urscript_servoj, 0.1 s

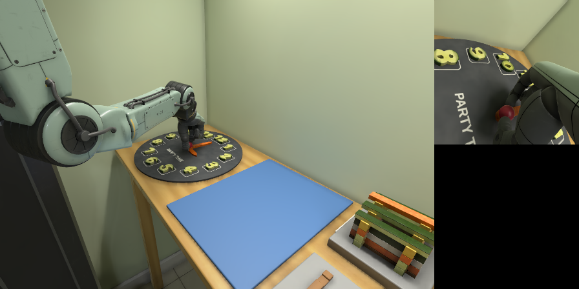R joints -85 1 91 9 -55 -15, 76 507 882, 0 2 -100, -13 99 2, 10, tips 23 35 129, 24 75 130, 8 53 78, -13 50 70. Torso joints 827. Base. Camera 415 -185 1270, -28 85 -44, 95 32 0
servoj([-1.4878, 0.0126, 1.5900, 0.1607, -0.9537, -0.2632])
rq_move(234)
set_thumb([0.023, 0.035, 0.129])
set_index([0.024, 0.075, 0.130])
set_middle([0.008, 0.053, 0.078])
set_ring([-0.013, 0.050, 0.070])
set_torso([0.827])
set_base([0.000, 0.000, 0.0000])

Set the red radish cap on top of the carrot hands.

servoj([-1.4883, 0.0123, 1.5891, 0.1601, -0.9523, -0.2628])
rq_move(240)
set_thumb([0.023, 0.037, 0.128])
set_index([0.024, 0.073, 0.130])
